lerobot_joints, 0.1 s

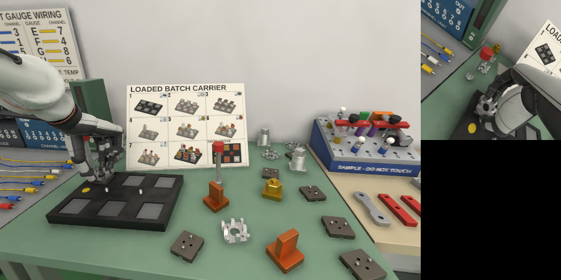R joints -29 6 113 -14 29 2, 571 292 878, 0 0 -100, 91 41 0, 42, tips 21 34 176, 34 97 178, 9 98 177, -14 61 80, -31 59 73. Torso joints 362. Base. Camera 312 -236 1180, 79 47 -40, 50 -86 -1
{"j1.pos": -28.6, "j2.pos": 5.6, "j3.pos": 112.8, "j4.pos": -13.7, "j5.pos": 28.7, "j6.pos": 2.1, "grip.pos": 31, "thumb_x.pos": 21.5, "thumb_y.pos": 33.9, "thumb_z.pos": 176.4, "index_x.pos": 33.6, "index_y.pos": 96.8, "index_z.pos": 178.2, "middle_x.pos": 9.1, "middle_y.pos": 97.6, "middle_z.pos": 177.5, "ring_x.pos": -14.4, "ring_y.pos": 60.9, "ring_z.pos": 79.5, "little_x.pos": -31.1, "little_y.pos": 59.4, "little_z.pos": 72.5, "t1.pos": 361.5, "forward.pos": 0.0, "left.pos": 0.0, "turn_left.pos": 0.0}

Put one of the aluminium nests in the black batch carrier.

{"j1.pos": -28.6, "j2.pos": 5.7, "j3.pos": 112.8, "j4.pos": -13.6, "j5.pos": 28.4, "j6.pos": 2.2, "grip.pos": 20, "thumb_x.pos": 22.3, "thumb_y.pos": 50.1, "thumb_z.pos": 173.2, "index_x.pos": 33.1, "index_y.pos": 88.6, "index_z.pos": 176.7, "middle_x.pos": 9.0, "middle_y.pos": 90.7, "middle_z.pos": 175.3, "ring_x.pos": -14.8, "ring_y.pos": 60.8, "ring_z.pos": 79.5, "little_x.pos": -30.5, "little_y.pos": 59.3, "little_z.pos": 72.6, "t1.pos": 361.5, "forward.pos": 0.0, "left.pos": 0.0, "turn_left.pos": 0.0}
